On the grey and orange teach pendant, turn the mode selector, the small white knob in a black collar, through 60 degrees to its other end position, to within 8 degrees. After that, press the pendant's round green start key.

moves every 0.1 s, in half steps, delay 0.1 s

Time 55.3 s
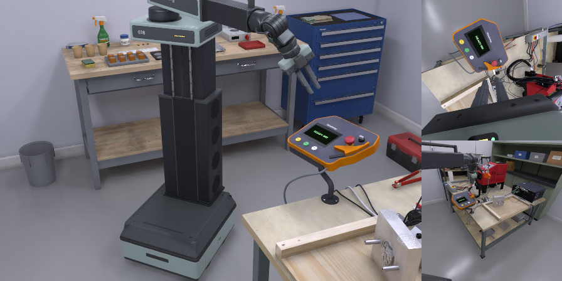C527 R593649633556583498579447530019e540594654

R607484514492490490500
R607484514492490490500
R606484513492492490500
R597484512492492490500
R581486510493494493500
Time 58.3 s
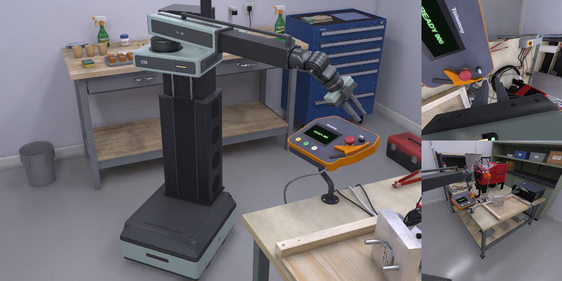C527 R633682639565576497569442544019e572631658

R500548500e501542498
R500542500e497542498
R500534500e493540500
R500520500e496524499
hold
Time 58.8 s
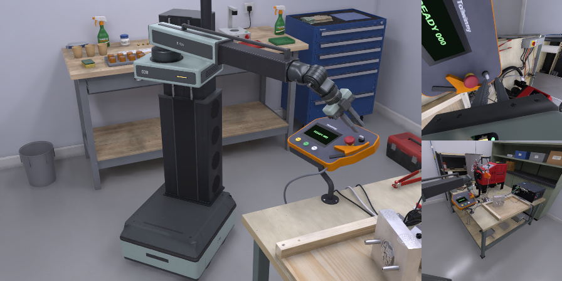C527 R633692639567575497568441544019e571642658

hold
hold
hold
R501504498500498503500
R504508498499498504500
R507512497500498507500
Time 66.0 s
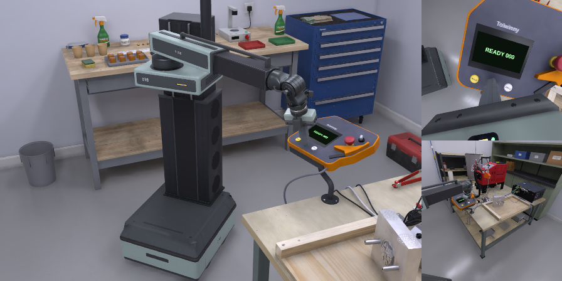C527 R588714653527595516586484451000e554650661

R498492499e504486501
R498474499e506470499
R500456500e502460497
R500444500e498456496
R500444500e496456495
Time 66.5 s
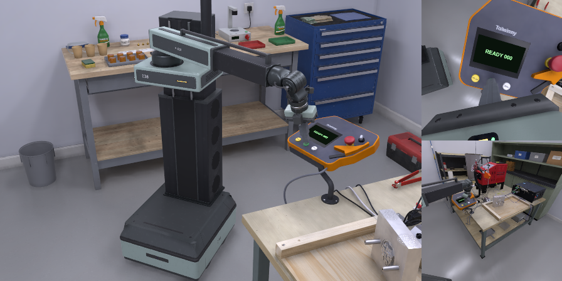C527 R588707653526595516586485451000e554642661

R500444500e498456496
R500446500e501456498
R500446500e501458498
R500446500e501458498
R500454500e504456501
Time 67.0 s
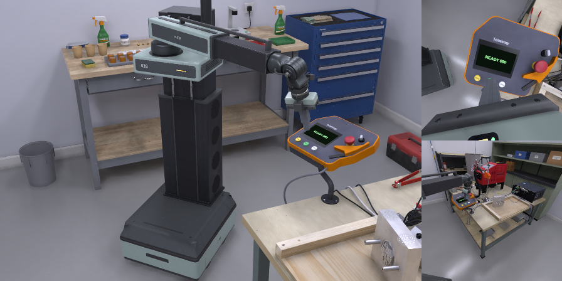C527 R588695653527595517586484451000e554630661

R500468500e508466503
hold
hold
hold
hold
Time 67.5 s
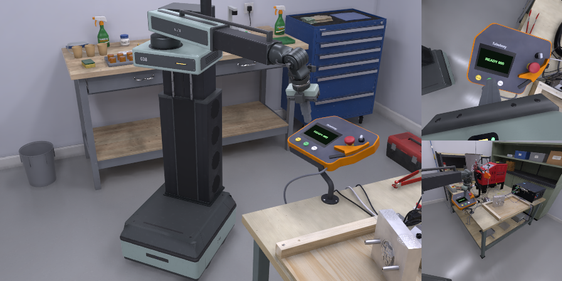C527 R588689653526595516586485451000e554625661

R500500500500500500540
R500500500500500500540
R500500500500498500540
R500500500500498500540
R500500500500500500540
R500500500500502500540
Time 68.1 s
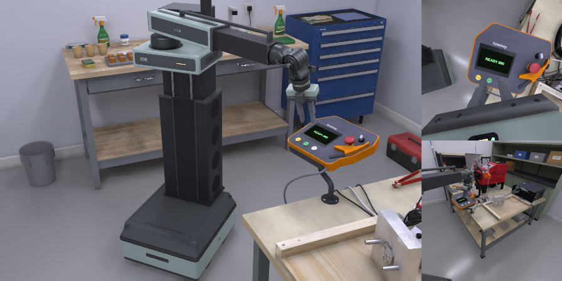C527 R588689653525595516586485452040e554625661

R500500500500500500540
R500500500500500500540
R500500500500500500530
hold
hold
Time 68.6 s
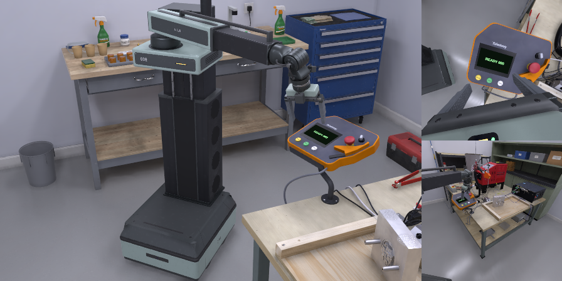C527 R588689653525595516586485451110e555625661

hold
hold
hold
hold
hold
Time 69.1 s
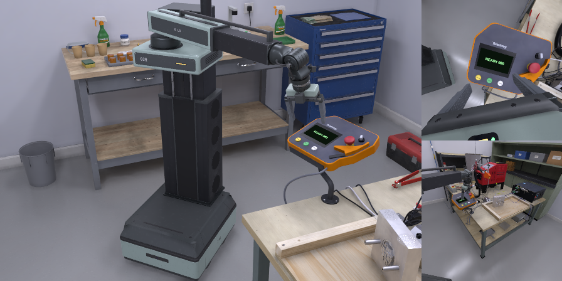C527 R588689653525595516586485451110e555625661

hold
hold
hold
hold
hold
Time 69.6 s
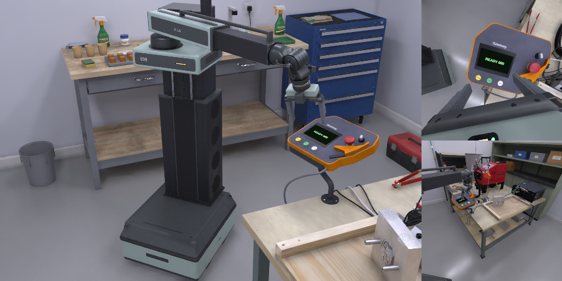C527 R588689653525595516586485451110e555625661

done
